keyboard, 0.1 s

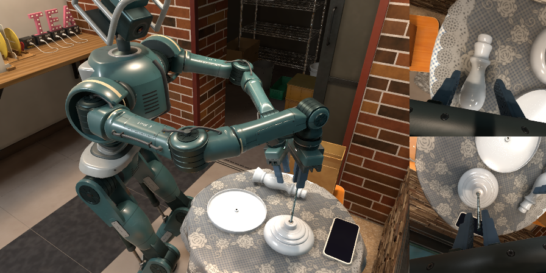R 250 585 684, 0 100 0, -15 0 99, 15. L 268 733 893, 27 95 -16, -51 0 -86, 58. Base. Camera 1562, -1 54 84, 100 1 0

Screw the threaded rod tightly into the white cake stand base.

-
